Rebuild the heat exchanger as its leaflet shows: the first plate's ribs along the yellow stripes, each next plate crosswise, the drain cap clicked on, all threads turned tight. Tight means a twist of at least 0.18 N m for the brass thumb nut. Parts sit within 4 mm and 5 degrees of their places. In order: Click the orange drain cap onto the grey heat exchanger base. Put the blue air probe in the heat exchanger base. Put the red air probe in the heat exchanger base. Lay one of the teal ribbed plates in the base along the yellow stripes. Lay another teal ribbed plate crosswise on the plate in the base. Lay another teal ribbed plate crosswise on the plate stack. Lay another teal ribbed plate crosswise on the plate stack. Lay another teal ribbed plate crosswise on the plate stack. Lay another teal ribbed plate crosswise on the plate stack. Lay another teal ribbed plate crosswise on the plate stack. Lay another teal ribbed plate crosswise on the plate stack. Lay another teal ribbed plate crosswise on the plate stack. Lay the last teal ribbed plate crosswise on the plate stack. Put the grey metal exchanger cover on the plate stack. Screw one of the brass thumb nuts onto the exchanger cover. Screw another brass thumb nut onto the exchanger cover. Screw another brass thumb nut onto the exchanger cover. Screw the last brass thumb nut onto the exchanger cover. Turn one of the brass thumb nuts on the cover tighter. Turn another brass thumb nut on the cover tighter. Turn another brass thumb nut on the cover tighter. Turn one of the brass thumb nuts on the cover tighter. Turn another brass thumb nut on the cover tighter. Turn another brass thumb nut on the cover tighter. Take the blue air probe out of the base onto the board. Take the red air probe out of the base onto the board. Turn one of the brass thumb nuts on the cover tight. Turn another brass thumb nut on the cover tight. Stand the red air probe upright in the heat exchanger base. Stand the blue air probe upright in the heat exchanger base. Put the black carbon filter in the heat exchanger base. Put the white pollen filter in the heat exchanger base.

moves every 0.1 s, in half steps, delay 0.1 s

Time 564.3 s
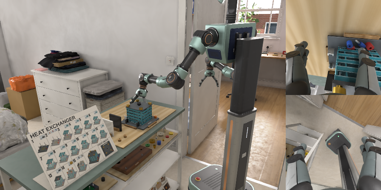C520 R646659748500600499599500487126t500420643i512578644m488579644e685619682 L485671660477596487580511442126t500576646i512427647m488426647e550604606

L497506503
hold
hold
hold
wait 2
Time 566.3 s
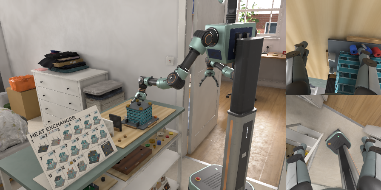C520 R646659748500600499599500487126t500420643i512578644m488579644e685619682 L484677660476596487580512442126t500575646i512427647m488426647e551606610

L507502506
L507500506
L509498506
L511498505
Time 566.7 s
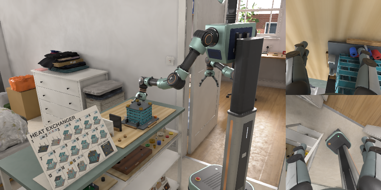C520 R646659748500600499599500487126t500420643i512578644m488579644e685619682 L485678661476596487580512442126t500575646i512427647m488426647e552607611

L512498503
L512498503
L512498503
L514498503
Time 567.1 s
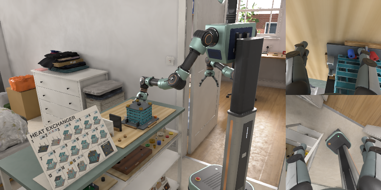C520 R646659748500600499599500487126t500420643i512578644m488579644e685619682 L487678662476596487580512442126t500575646i512427647m488426647e553607612

L512498503
L512498501
L514496501
L514496501
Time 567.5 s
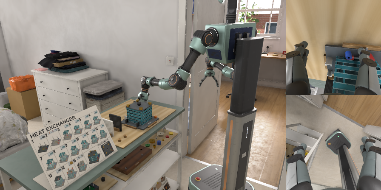C520 R646659748500600499599500487126t500420643i512578644m488579644e685619682 L489678663476596487580512442126t500575646i512427647m488426647e554608611

L510498500
L509498498
L506498499
hold
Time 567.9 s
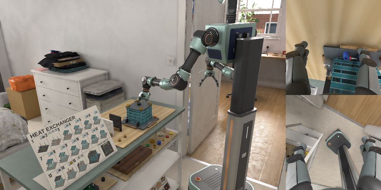C520 R646659748500600499599500487126t500420643i512578644m488579644e685619682 L491678663476596487580512442126t500575646i512427647m488426647e555608610

hold
hold
L500494500
L498490500
L495482497
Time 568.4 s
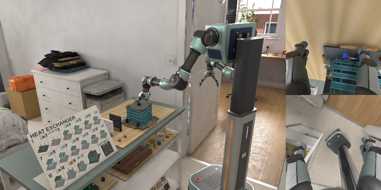C520 R646659748500600499599500487126t500420643i512578644m488579644e685619682 L491678663476596487580512442126t500575646i512427647m488426647e555608611

L491478494
L486476491
L485478486
L485484482
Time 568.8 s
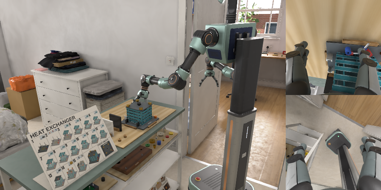C520 R646659748500600499599500487126t500420643i512578644m488579644e685619682 L488674662476596487580512442126t500575646i512427647m488426647e553607609

L487492483
L491496486
L494498489
hold
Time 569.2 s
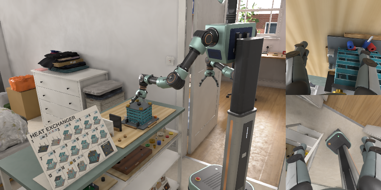C520 R646659748500600499599500487126t500420643i512578644m488579644e685619682 L485673659476596487580512442126t500575646i512427647m488426647e550605607

hold
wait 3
L504498499
hold
hold
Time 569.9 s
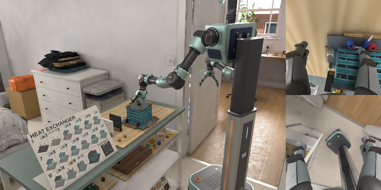C520 R646659748500600499599500487126t500420643i512578644m488579644e685619682 L485673658476596487580512442126t500575646i512427647m488426647e550604606

hold
L506500493
L509502486
L510504482
L510504484
